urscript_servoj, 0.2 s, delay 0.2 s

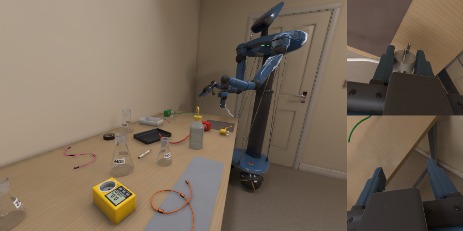R joints 17 -9 117 23 -61 -15, 532 -273 190, 77 12 -62, 1 -98 -18, 73. L joints -4 30 72 4 -105 -24, 597 165 141, -6 -6 -100, -48 -87 8, 36. Torso joints 766. Base. Camera 1462 1172 324, -37 -90 -22, -93 37 4
servoj([0.2939, -0.1638, 2.0475, 0.3972, -1.0683, -0.2531]) # right
rq_move(58) # right
servoj([-0.0712, 0.5199, 1.2616, 0.0634, -1.8323, -0.4179]) # left
rq_move(158) # left
set_torso([0.766])
set_base([0.000, 0.000, 0.0000])

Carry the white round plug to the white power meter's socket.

servoj([0.2965, -0.2478, 2.0024, 0.7415, -0.8547, -0.3061]) # right
rq_move(73) # right
servoj([-0.1873, 0.5882, 1.1933, 0.2188, -1.8164, 0.1358]) # left
rq_move(185) # left
set_base([0.000, 0.000, -0.0004])
